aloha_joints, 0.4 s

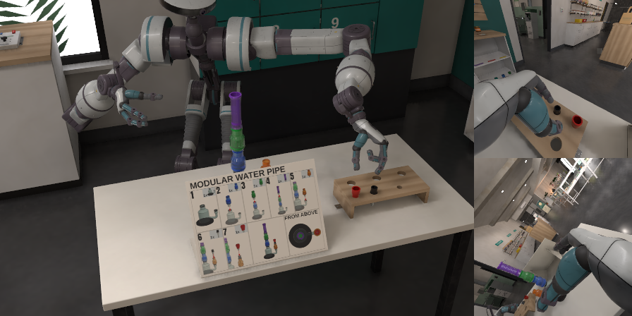R joints 67 45 -19 133 56 -50 105, 674 -65 1070, 14 98 -11, 98 -16 -13, 119, tips 21 -14 152, 30 130 154, 6 130 155. L joints 12 96 17 98 52 -56 113, 752 719 908, 52 -14 -84, -25 -97 1, 31, tips 22 -22 153, 22 -93 155, 9 -54 92. Torso joints 290. Base. Camera 2367 525 1979, -83 -14 -54, -14 99 -4
[0.212, 1.682, 0.291, 1.719, 0.908, -0.980, 1.979, 0.26, 0.022, -0.022, 0.153, 0.022, -0.093, 0.155, 0.009, -0.054, 0.092, 1.171, 0.782, -0.328, 2.326, 0.979, -0.879, 1.835, 1.00, 0.021, -0.014, 0.152, 0.030, 0.130, 0.154, 0.006, 0.130, 0.155, 0.290, 0.000, 0.000, 0.000]

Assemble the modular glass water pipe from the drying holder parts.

[0.130, 1.722, 0.282, 1.643, 0.900, -0.890, 2.036, 0.26, 0.022, -0.022, 0.153, 0.022, -0.093, 0.155, 0.009, -0.054, 0.093, 1.171, 0.782, -0.328, 2.327, 0.979, -0.879, 1.836, 1.00, 0.021, -0.014, 0.152, 0.030, 0.130, 0.154, 0.006, 0.130, 0.155, 0.290, 0.000, 0.000, 0.000]
